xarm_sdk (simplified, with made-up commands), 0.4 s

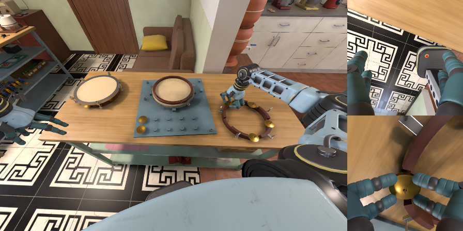R 461 -482 15, 0 0 -100, -96 -29 0, 18, tips 18 -18 109, 19 17 109, -19 20 110, -19 -21 110. L 461 386 153, 0 0 -100, 0 -100 0, 112, tips 19 66 131, 19 -66 131, -19 -66 131, -19 66 131. Base. Head -18 54. Camera 123 -22 548, 55 -18 -82, -30 -95 0
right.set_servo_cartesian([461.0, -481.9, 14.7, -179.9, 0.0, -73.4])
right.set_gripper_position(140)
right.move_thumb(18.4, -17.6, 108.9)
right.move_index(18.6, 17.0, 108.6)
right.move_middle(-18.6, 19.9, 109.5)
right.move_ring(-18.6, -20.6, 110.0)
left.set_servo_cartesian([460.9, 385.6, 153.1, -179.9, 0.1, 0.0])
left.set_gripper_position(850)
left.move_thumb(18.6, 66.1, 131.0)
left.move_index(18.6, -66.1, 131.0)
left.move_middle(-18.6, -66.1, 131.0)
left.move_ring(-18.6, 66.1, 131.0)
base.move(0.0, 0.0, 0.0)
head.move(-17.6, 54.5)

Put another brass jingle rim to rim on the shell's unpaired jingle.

right.set_servo_cartesian([461.0, -482.0, 13.0, -179.8, 0.0, -73.4])
right.set_gripper_position(27)
right.move_thumb(18.4, -14.2, 107.4)
right.move_index(18.6, 12.7, 106.3)
right.move_middle(-18.6, 12.8, 105.8)
right.move_ring(-18.6, -13.0, 105.9)
left.set_servo_cartesian([460.7, 385.7, 153.1, -179.9, 0.1, 0.0])
base.move(-0.3, -0.1, 0.0)
